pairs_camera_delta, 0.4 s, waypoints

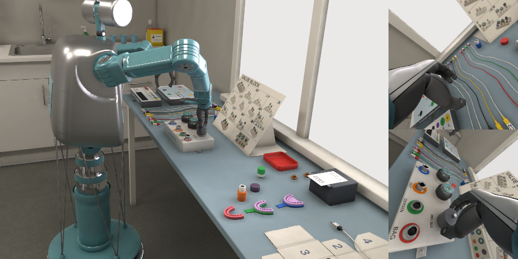R 35 -12 1769, -3 93 36, 20 -34 92, 52, tips 15 13 124, 24 80 125, 7 80 125. L -163 -242 2148, -3 93 36, -93 10 -35, 54, tips 15 -12 124, 24 -81 125, 6 -81 125. Base. Camera 716, 3 -93 -36

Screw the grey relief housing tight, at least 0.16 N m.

R: position x=-1 y=+0 z=+1 rotation rx=+0.7 ry=-20.2 rz=-7.6 thumb thumb_x=+0 thumb_y=+0 thumb_z=+0 index index_x=+0 index_y=+0 index_z=+0 middle middle_x=+0 middle_y=-1 middle_z=+0 | L: position x=+0 y=+0 z=+0 grip=+1 thumb thumb_x=+0 thumb_y=+0 thumb_z=+0 index index_x=+0 index_y=+0 index_z=+0 middle middle_x=+0 middle_y=+0 middle_z=+0 | base forward=+0 left=+0 turn_left=+0.0
